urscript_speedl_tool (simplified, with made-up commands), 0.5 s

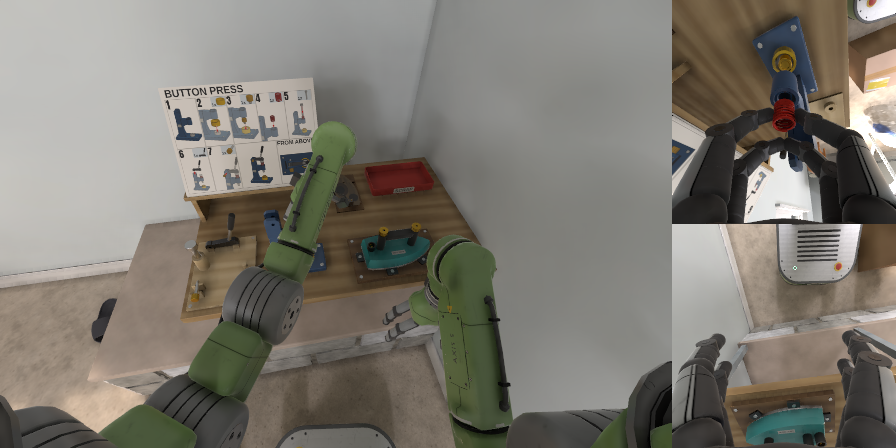R 188 608 229, 0 100 0, -100 0 -3, 126, tips 18 -74 147, 18 74 147, -18 74 147, -18 -74 147. L -102 521 481, -40 91 11, -26 0 -96, 18, tips 19 17 146, 18 -18 146, -18 -5 142, -18 6 143. Base. Camera 706, 0 75 66, 100 0 0

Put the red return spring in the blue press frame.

right: speedl(in_tool([0.000, 0.000, 0.000, 0.00, 0.00, 0.00]), a=5)
right: rq_move(0)
right: set_thumb([0.000, 0.000, 0.000])
right: set_index([0.000, 0.000, 0.000])
right: set_middle([0.000, 0.000, 0.000])
right: set_ring([0.000, 0.000, 0.000])
left: speedl(in_tool([-0.001, 0.000, 0.005, 0.00, 0.00, 0.00]), a=5)
left: rq_move(249)
left: set_thumb([0.000, 0.002, 0.000])
left: set_index([0.000, -0.002, 0.000])
left: set_middle([0.000, -0.002, 0.000])
left: set_ring([0.000, 0.002, 0.000])
set_base([0.000, 0.000, 0.000])
